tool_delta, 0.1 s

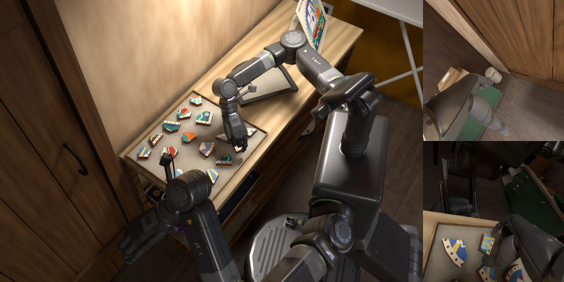R 83 1192 829, 0 100 0, 38 0 -93, 41, tips 15 8 125, 15 85 126, 6 44 74, -10 40 66, -21 39 59. L -157 877 337, 0 100 0, 93 -1 36, 96, tips 15 12 123, 21 -106 124, 4 -106 125, -13 -107 122, -28 -104 102. Base. Camera 1240, -1 82 57, 100 1 0

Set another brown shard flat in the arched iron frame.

R500500502500500500499t500502500i500499500m500500500r500500500l500500499 L500500500
